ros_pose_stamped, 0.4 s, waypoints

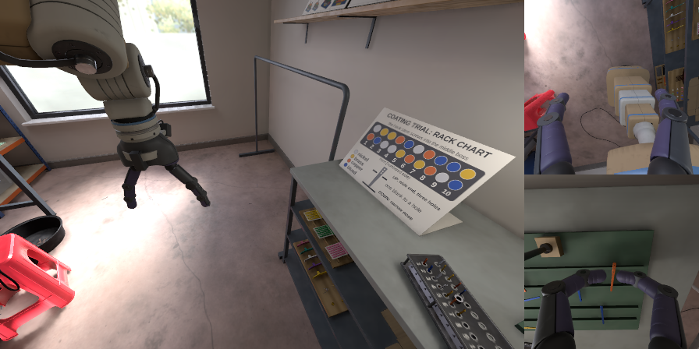R 41 -812 861, 0 0 -100, -98 -20 0, 13, tips 0 -15 130, 0 14 131. L 400 177 1058, 0 0 -100, 0 -100 0, 126, tips 0 75 146, 0 -74 147. Base. Head -2 36. Camera 111 -6 1334, 81 -2 -59, -3 -100 0
right_pose: {position: {x: 0.0410, y: -0.8118, z: 0.8614}, orientation: {x: -0.773, y: 0.634, z: 0.000, w: 0.002}}
right_gripper: {position: 0.0130}
right_thumb: {thumb_x: 0.0000, thumb_y: -0.0152, thumb_z: 0.1302}
right_index: {index_x: 0.0000, index_y: 0.0144, index_z: 0.1306}
left_pose: {position: {x: 0.3996, y: 0.1770, z: 1.0582}, orientation: {x: -1.000, y: 0.000, z: 0.001, w: 0.001}}
left_gripper: {position: 0.1261}
left_thumb: {thumb_x: 0.0000, thumb_y: 0.0746, thumb_z: 0.1460}
left_index: {index_x: 0.0000, index_y: -0.0740, index_z: 0.1466}
base: {forward: 0.0000, left: 0.0000, turn_left: 0.000}
head: {pan: -0.032, tilt: 0.631}

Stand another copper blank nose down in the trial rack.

right_pose: {position: {x: 0.0396, y: -0.8135, z: 0.8590}, orientation: {x: -0.772, y: 0.636, z: -0.002, w: -0.001}}
right_thumb: {thumb_x: 0.0000, thumb_y: -0.0155, thumb_z: 0.1295}
right_index: {index_x: 0.0000, index_y: 0.0144, index_z: 0.1305}
left_pose: {position: {x: 0.3998, y: 0.1769, z: 1.0580}, orientation: {x: -1.000, y: 0.000, z: 0.000, w: 0.001}}
base: {forward: 0.0001, left: 0.0000, turn_left: 0.000}
